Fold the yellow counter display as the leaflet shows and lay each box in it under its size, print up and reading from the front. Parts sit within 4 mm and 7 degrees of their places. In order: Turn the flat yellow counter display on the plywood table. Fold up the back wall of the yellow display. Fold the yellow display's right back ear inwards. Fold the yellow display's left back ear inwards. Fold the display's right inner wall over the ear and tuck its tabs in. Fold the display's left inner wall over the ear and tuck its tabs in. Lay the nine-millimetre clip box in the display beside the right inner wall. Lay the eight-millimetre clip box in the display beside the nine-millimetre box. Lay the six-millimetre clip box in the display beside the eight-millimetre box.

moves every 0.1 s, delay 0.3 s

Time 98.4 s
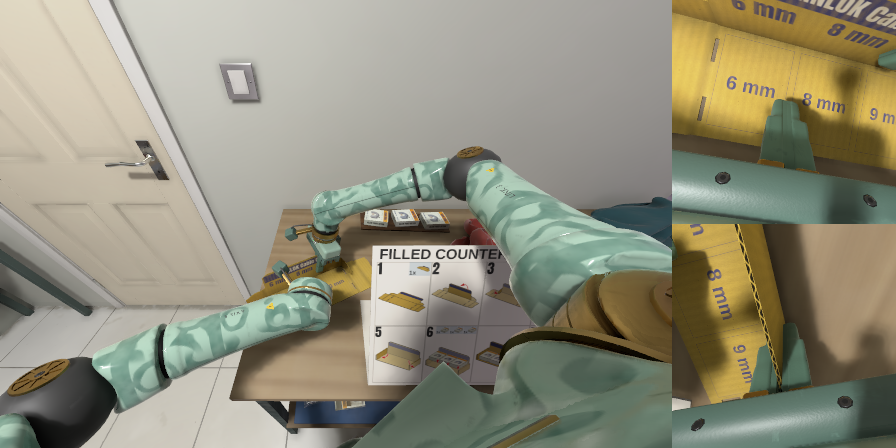C542 R485633351483598494455498589001e558549339 L472631325480585548589496545000e420573262 E467542

R500464500 L458454497488501489500
R500478500 L459470504490501491500
R500492500 L462487513492501492500
L464499522493501494500
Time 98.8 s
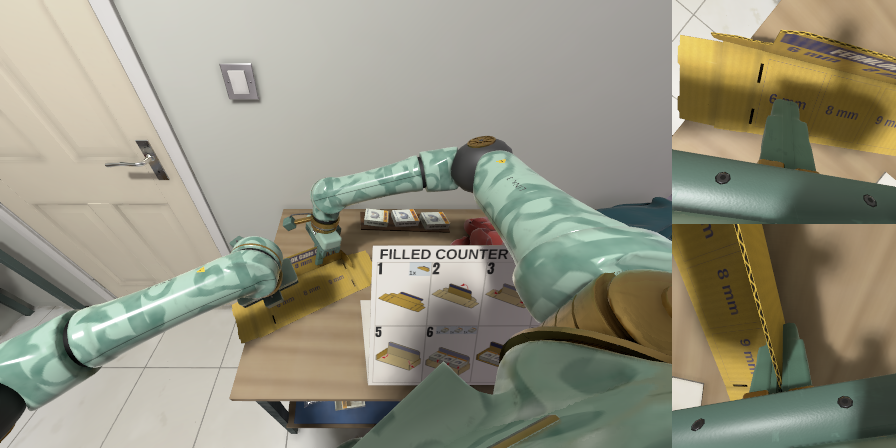C542 R485620351483598494455498589001e561541339 L457613323493594534589491544000e404561257 E467542

L468505526495501496500
L479516519
L491526509
R500499499 L501526498
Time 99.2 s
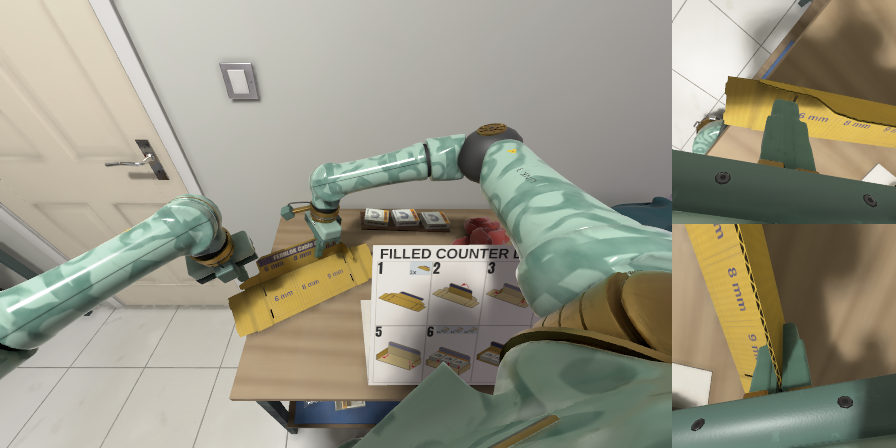C542 R485616351483598494455498589001e561540339 L444608328503597524589487544000e400559255 E467542

L505521491
L509512483500500500500
L514504479
L521501480
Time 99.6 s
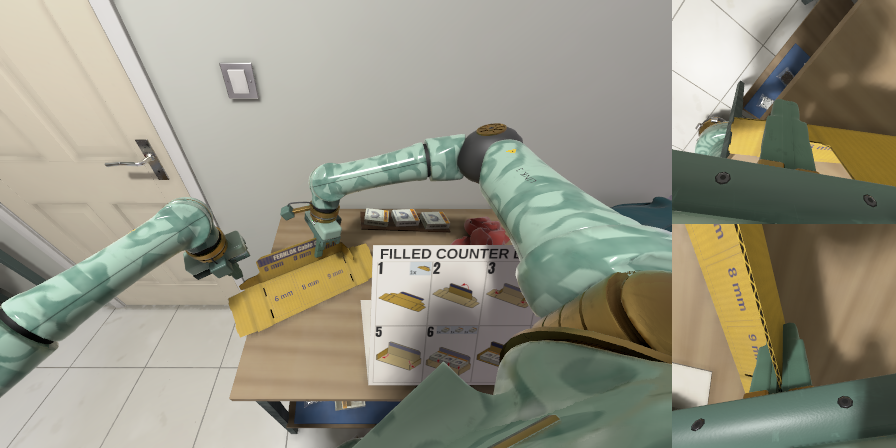C542 R485616351483598494455498589001e561540339 L439617332504597522589486544000e403565255 E467542

L525500486
L528500496
L527499504
L522499509
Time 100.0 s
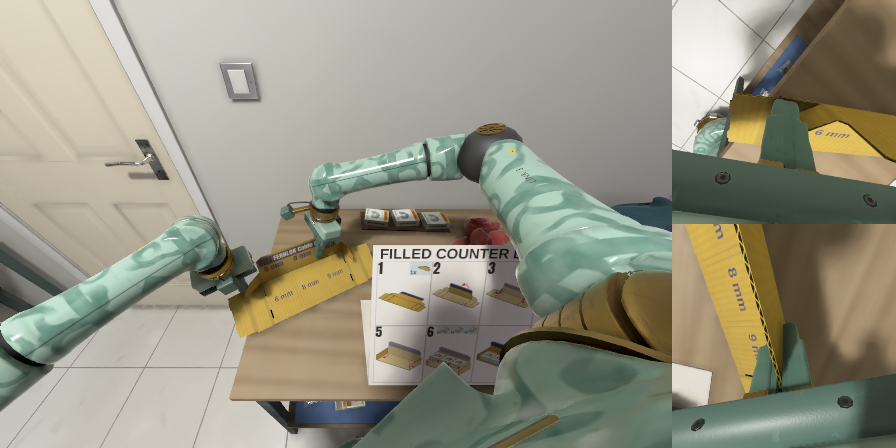C542 R485616351484598494454498589001e561540339 L444619326505597522589486544000e401566253 E467542

L516500512
L510500514
L505499513
L501497508
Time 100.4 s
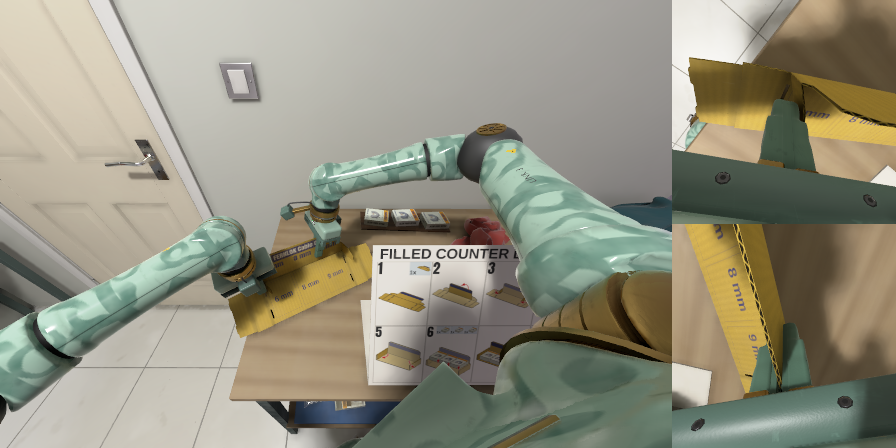C542 R485616351484598494454498589001e561540339 L454619326504598522589486544000e406566257 E467542

L500492502
L500479497
L497469493500500498500
L478474484500501490500
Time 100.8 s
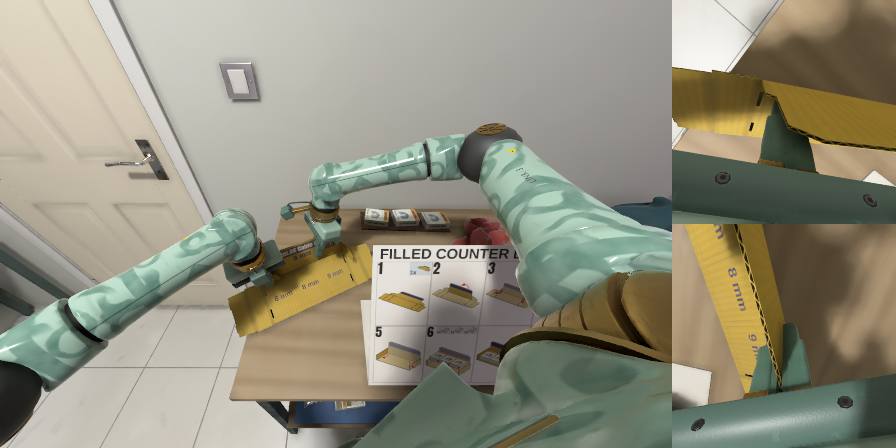C542 R485616351483598494455498589001e561540339 L457619331504598521589486544000e411565261 E467542

L458487474501502482500
L445501468501502477500
L445510468502503477500
L454517474502503481500
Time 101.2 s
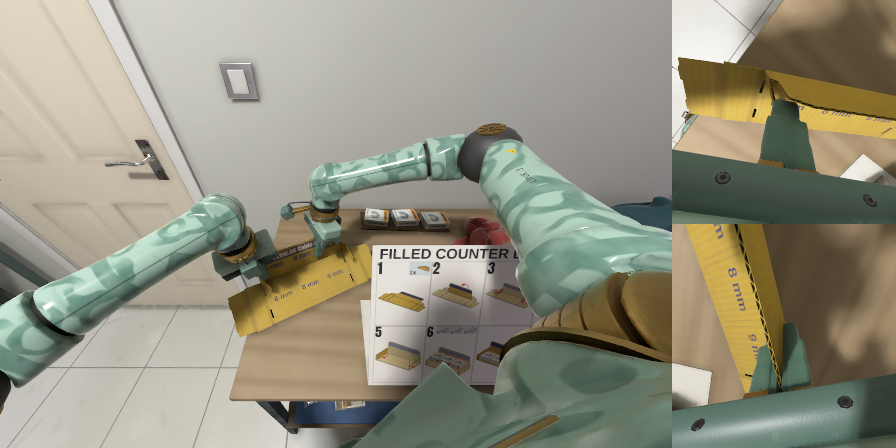C542 R485616351483598494455498589001e561540339 L451609327513597522587478543000e398563253 E467542

L464521480503502485500
L478528490503501489500
L488532497502500493500
L496523500501500497500
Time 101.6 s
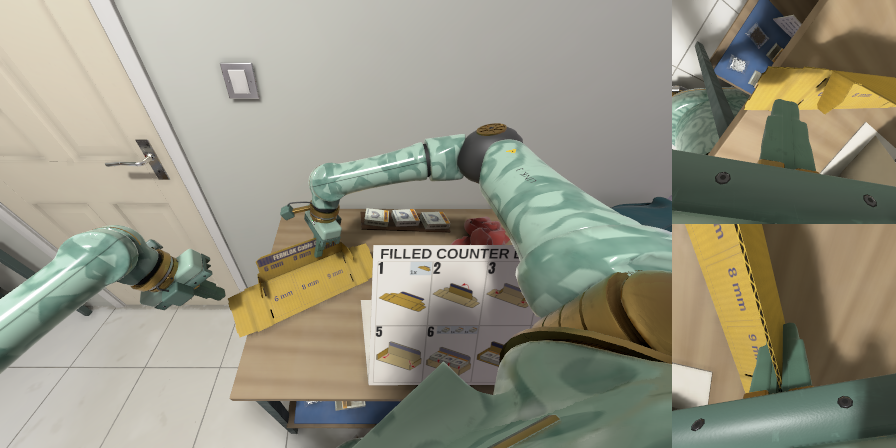C542 R485616351483598494455498589001e561540339 L431614315542588523579452539000e386573232 E467542

L499509500
hold
L500499499
hold
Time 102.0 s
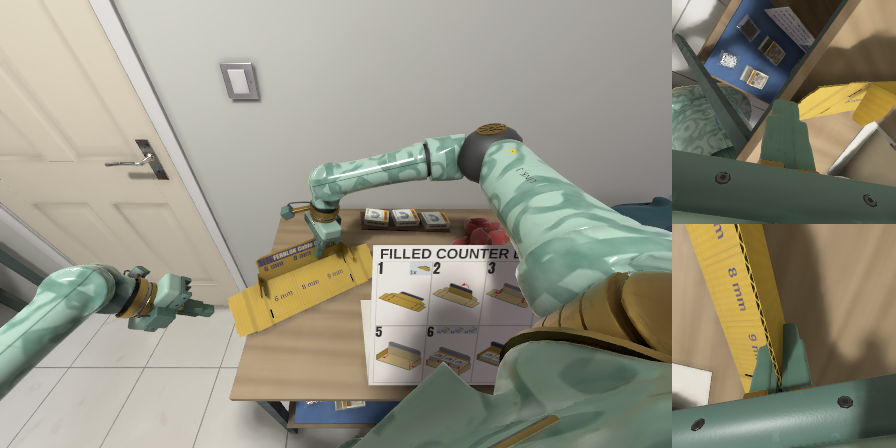C542 R485616351483598494455498589001e561540339 L427624314550583525574444537000e388579228 E467542

hold
hold
R501499499 L500498500
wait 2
R500499499
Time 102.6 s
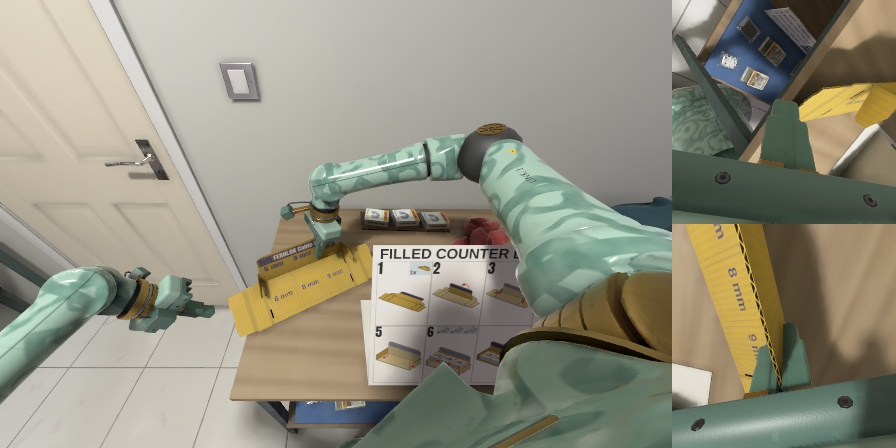C542 R485616351483598494455498589001e561540339 L427624314550583525574444537000e387579228 E467542

hold
L500507500
L500521503
L501526504
L503518504
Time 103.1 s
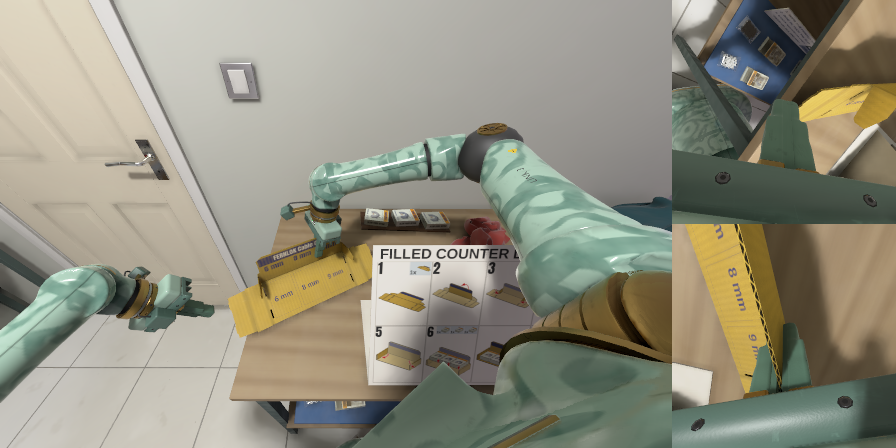C542 R485616350483598494455498589001e561540339 L427624314550583525574444537000e388579228 E467542

L506508504
L511502505
L512500506
L512498507
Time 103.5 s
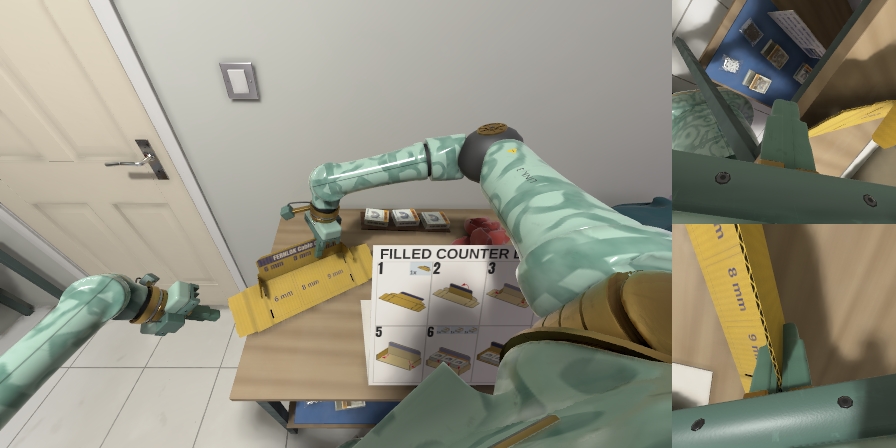C542 R485616350484598494455498589001e561540339 L427632316550583525574444537000e391582230 E467542

R500502500 L511496504
R500506499 L507492501
R500510499 L504489499
R500511499 L504486499500500501500
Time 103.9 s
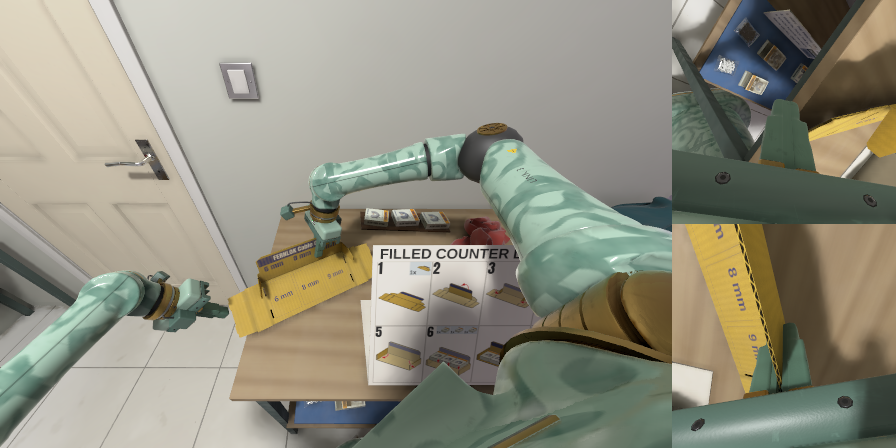C542 R485616350483598494455498589001e561540339 L432632318550583525574444537000e393582233 E467542

R500510499 L507483500
R501507498 L512482502500500499500
R500504499 L516485503
R500502499 L520487504
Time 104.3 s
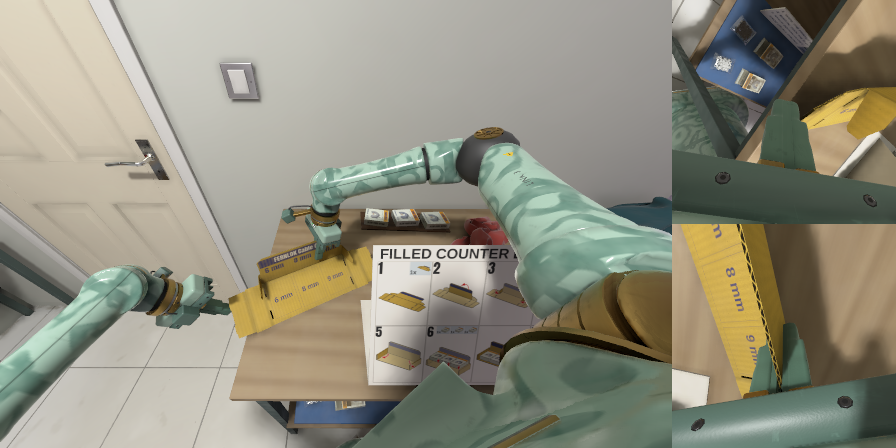C542 R485619351483598494456498590001e561541339 L434629318549584525575445537000e392581233 E467542

R500504499 L521495505499500501500
R501509499 L521504505498500504500
R500515500 L520515504496500509500
R500520500 L518521503493500514500
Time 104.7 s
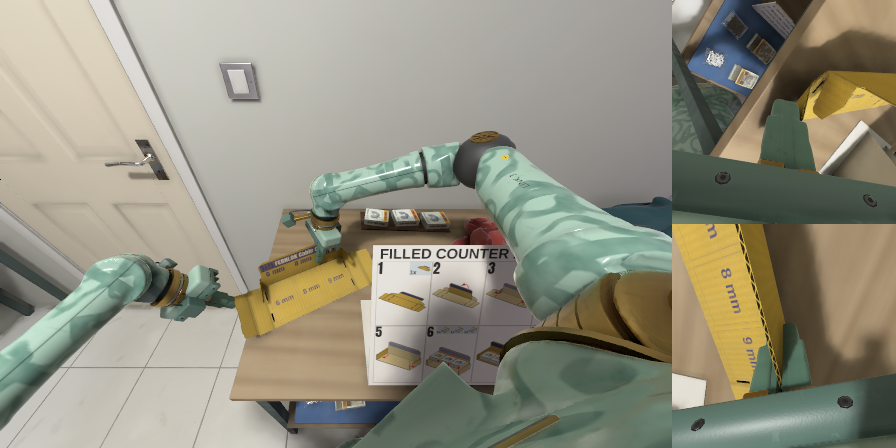C542 R485622350483598494455498589001e560543339 L441622319549583525574445537000e393579237 E467542

R500520499 L514521502491500517500
R500517499 L510515502491500517500
R500510499 L503500500493500514500
R500504500 L495479497496500510500
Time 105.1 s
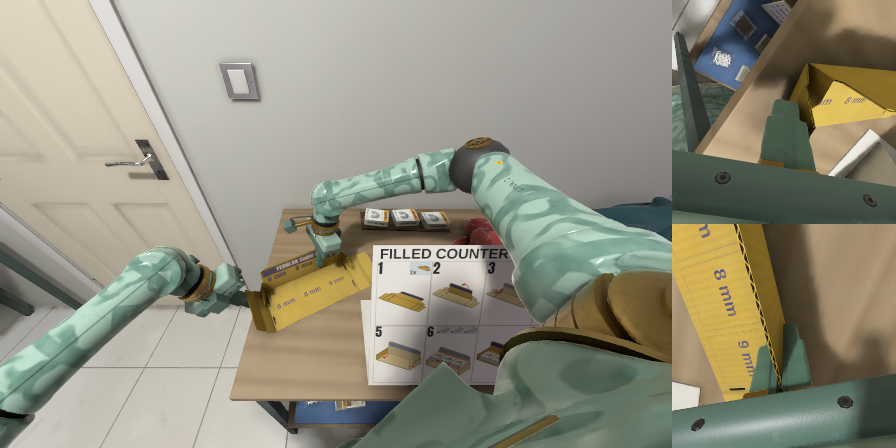C542 R485629350484598493454498589001e559547339 L448628321536591518582459541000e400577246 E467542

L492463497497500506500
L493458499497500504500
L497466501498500503500
L499482500
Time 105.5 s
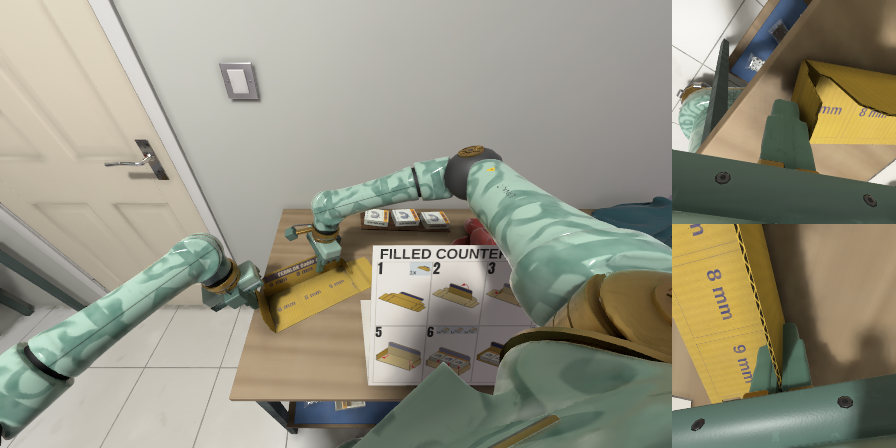C542 R485632350484598493454498589001e558549339 L449627321520597511587477544000e403572251 E467542

L500495500
hold
hold
hold
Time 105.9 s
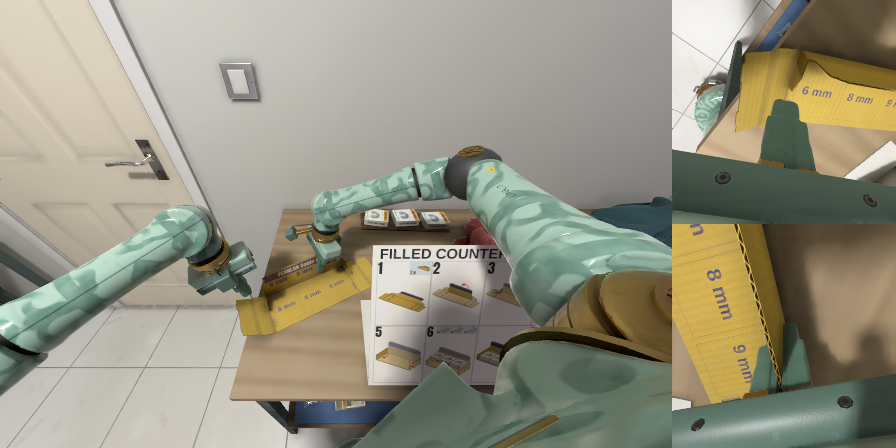C542 R485632350483598494455498589001e558549339 L447615321515598508588482544000e401563254 E467542

L505498503502512501528
L510496507504524502500
L514495511505533503500
L515495513506538503500
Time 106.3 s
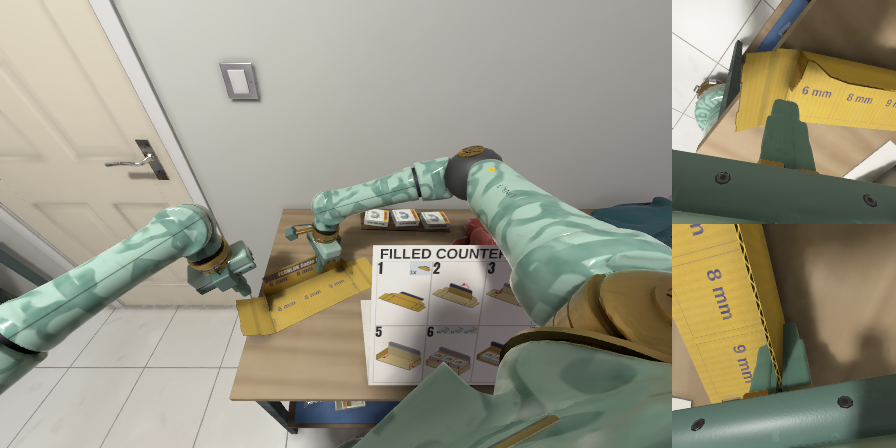C542 R485632350483598494455498589001e559549339 L447615321516598508588482543000e402563255 E467542

L516494514507541503500
L517495514508542503500
L517496516508542504500
L517497518508542504500
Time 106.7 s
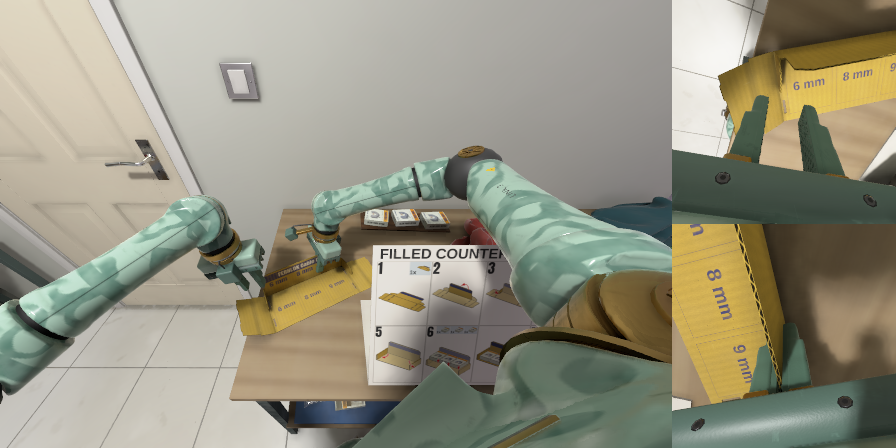C542 R485632350483598494455498589001e558549339 L452613326516599507599484502028e407563259 E467542

L517498519508541504500
L517500519508539504500
L514503517507532504500
L510509512505522503500
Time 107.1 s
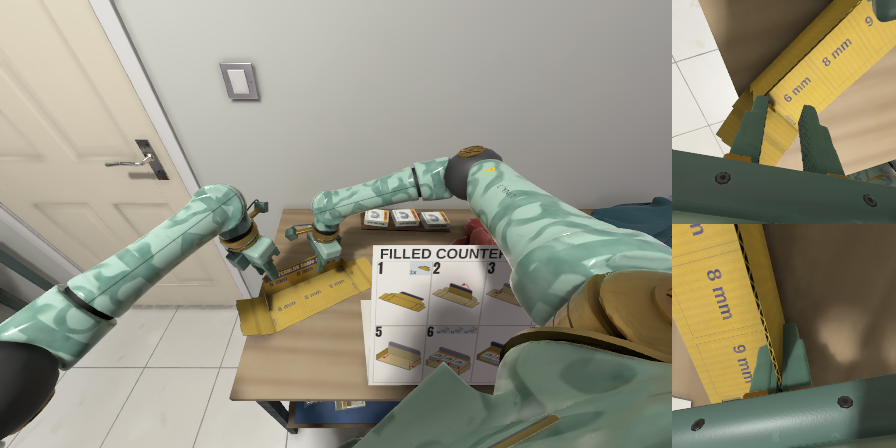C542 R485632350483598494455498589001e558549339 L460611333515598508578493438028e419563265 E467542

L506526506503512501500
L503542502502505500500
L501547500
L500541500
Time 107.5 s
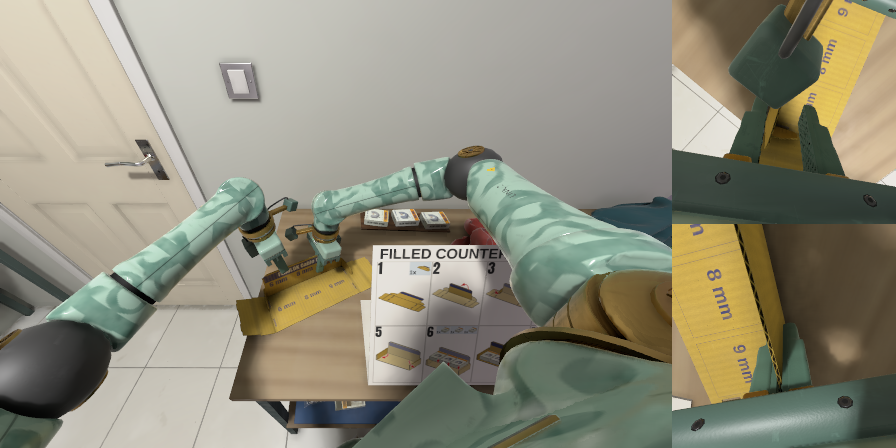C542 R485632350483598494455498589001e558549339 L465614339515599509547501412028e428565268 E467542

L500524499
L500509499
hold
hold
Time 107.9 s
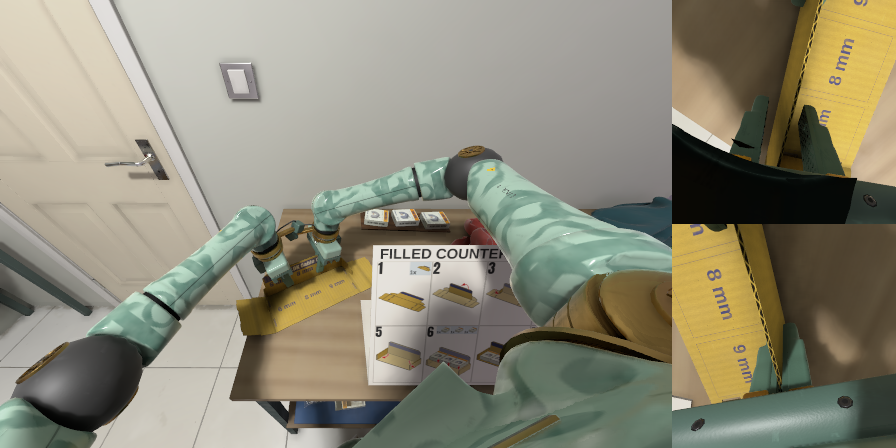C542 R485632350484598494455498589001e558549339 L466630340515598509545502411028e432571267 E467542

R500500500500500500527 L500499500500500500472
hold
hold
R500499499
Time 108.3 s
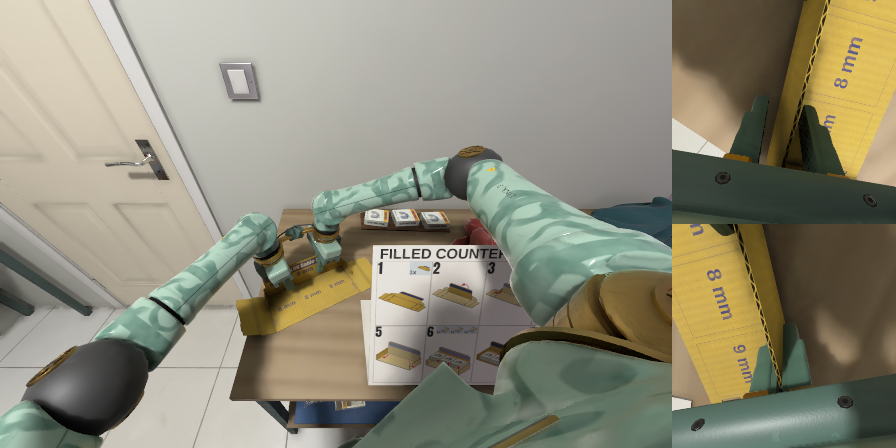C542 R485632350484598494455498589003e558549339 L466632340515598510545502411028e433572266 E467542

R500495499
R503479501
R506462503
R509452504500502500500e517473498
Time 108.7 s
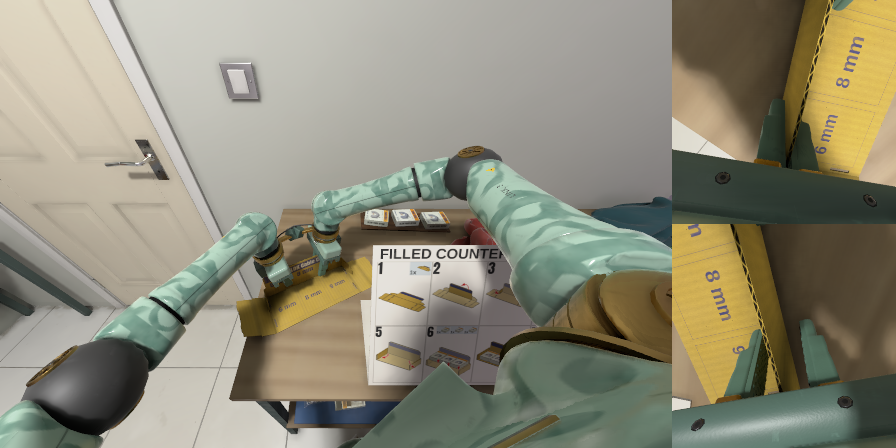C542 R485632350484598493455498589028e559548339 L465632340515598510545502411001e433571266 E467542

R512455505499505500500e517474497
R517469506497512500500
R522486507494519499500
R529495509491529499500
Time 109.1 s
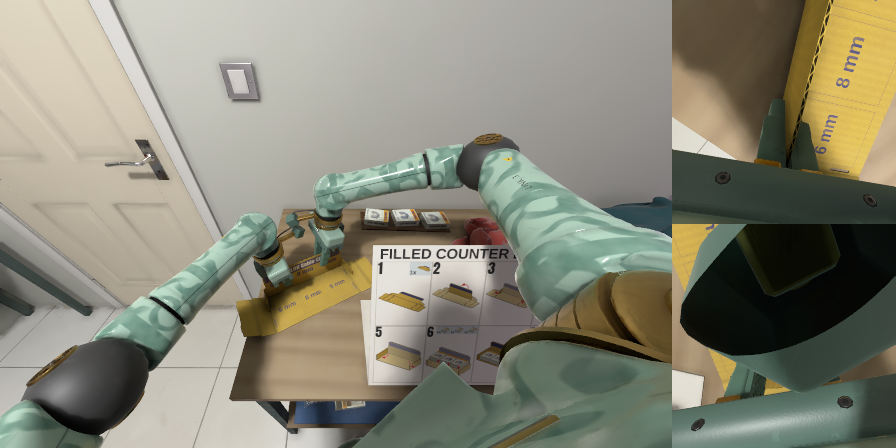C542 R488617352483598494456498590028e565539338 L465633340515598510545502411001e433571266 E467542

R536498511489536499500
R541499512487540500500
R542501512486540501500
R542505512483539502500
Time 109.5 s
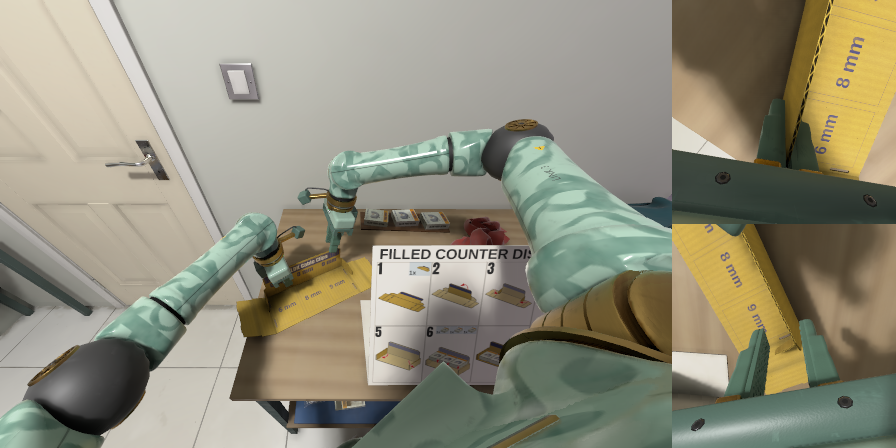C542 R498611355481598490487507599028e575538335 L465633340515598509545502411001e433571266 E467542

R542507511481537503500
R542508511480536504500
R538508510482533504500
R530513508485527503500
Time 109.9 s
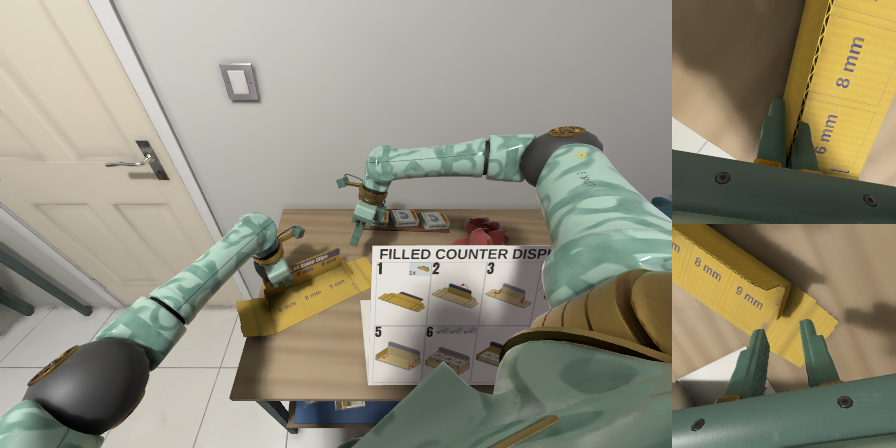C542 R515613361471594482541529586028e588540329 L465633340515598510545502411001e433571266 E467542

R521520507488520503500e504506497
R513528506491514504500e497507501
R508530505494510503500e494512503
R504522502496506502500
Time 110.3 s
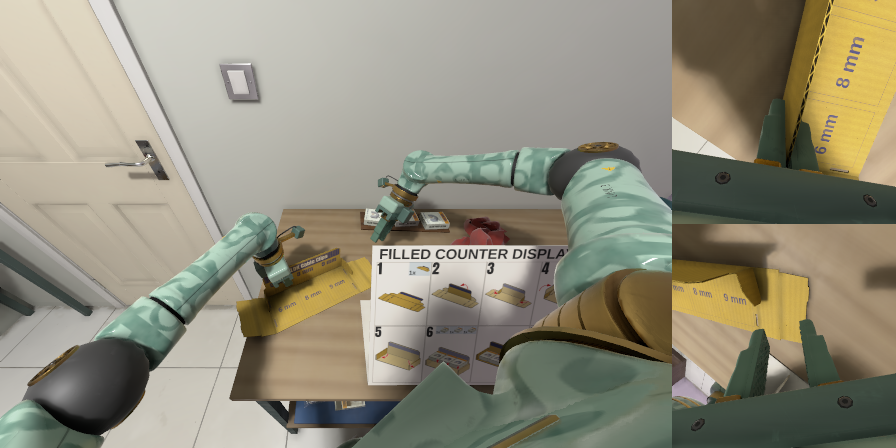C542 R529617365457587475570550551028e594543326 L465633340515598510545502411001e433572266 E467542

R501508500
hold
hold
hold
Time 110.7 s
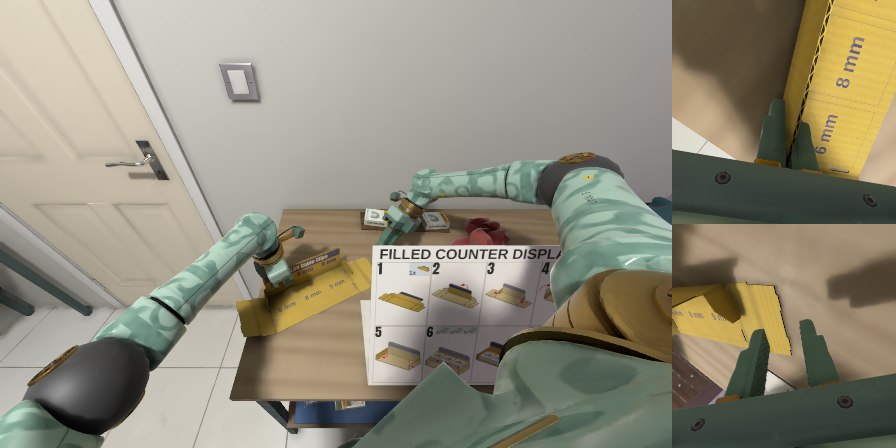C542 R532627366450583474574556538028e592547326 L465633340515598510545502411001e433571266 E467542

hold
hold
R499499499
hold
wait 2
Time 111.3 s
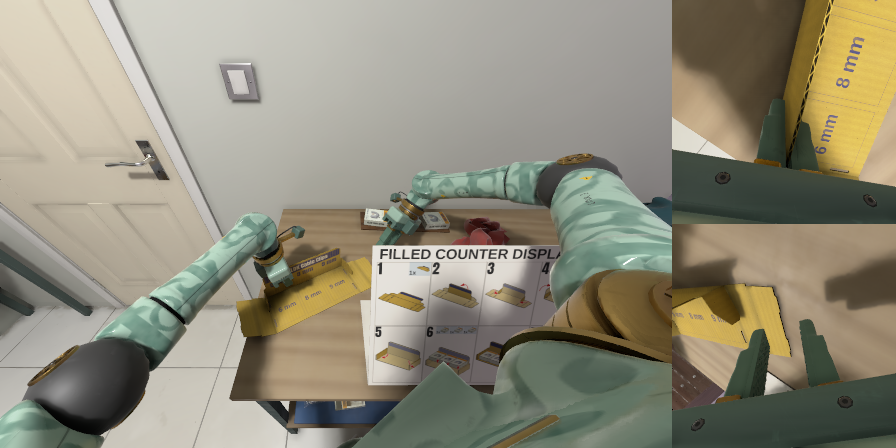C542 R532627366450583474573556538028e592547326 L465633340515598510545502411001e433571266 E467542

R499505502 L500496499
R498510504 L500491499
R497514505500499500500e491512504 L500483500
R497515504e492514503 L500477500
R496513501e494512502 L500472500
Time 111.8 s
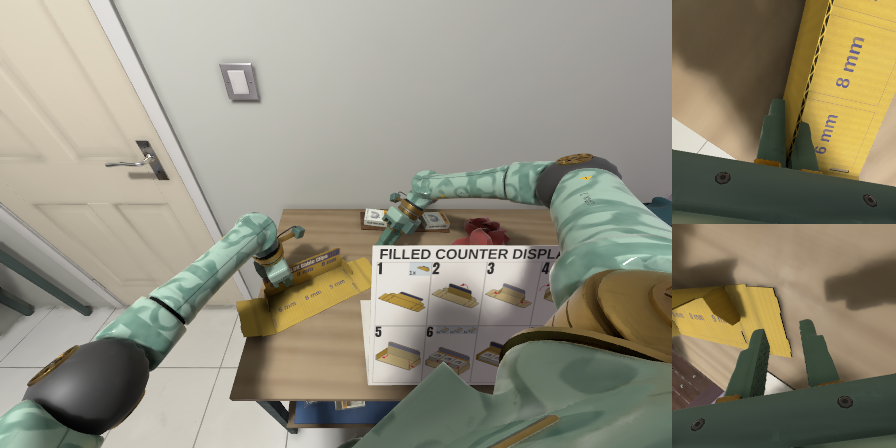C542 R532629367450583474573556538028e591548327 L465632340515598510545502411001e432571266 E467542

R494507499e497507500 L500472500
R491503496 L500476500
R488500493 L500483499
R487499492 L500490499
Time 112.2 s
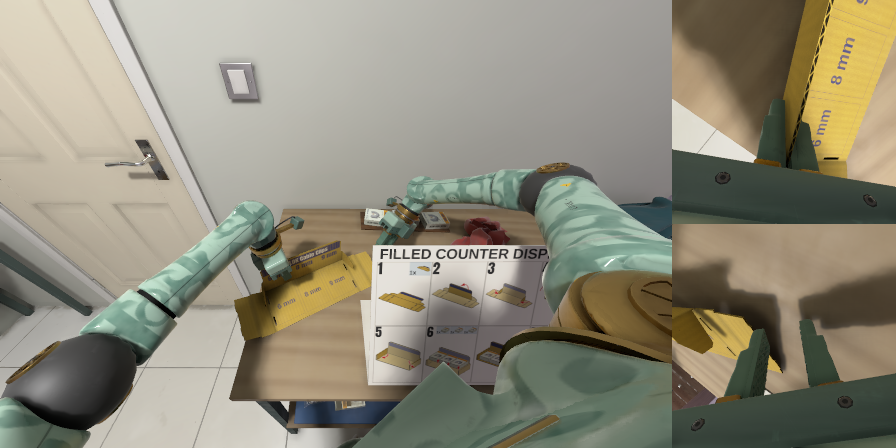C542 R530634368450583473573556538028e588552328 L465622340515598510545502411001e429567267 E467542

R488498494 L500497499
R493495495 L500504500
R496490495 L500509500
R497486496501500499500 L502511499
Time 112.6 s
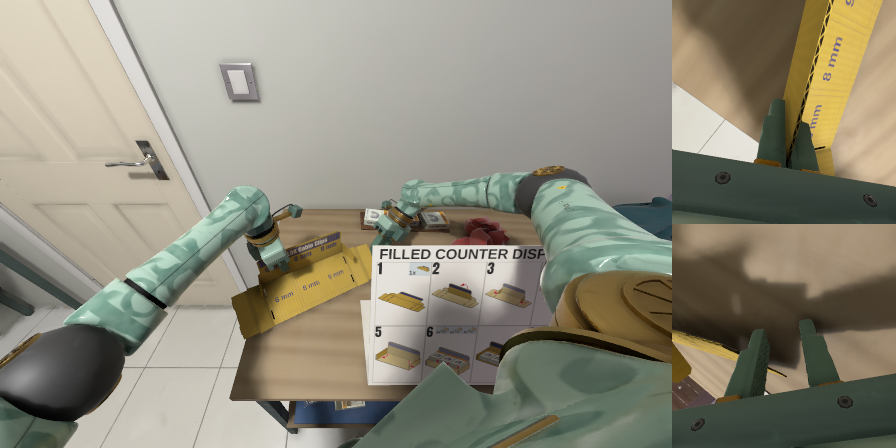C542 R526635366450583473573556538028e588553329 L465616340515598510545502411001e429565268 E467542

R497483495 L503511499
R495479492502501497500 L503508499
R493477488502501496500 L502505499
R491478486502500497500 L501503498
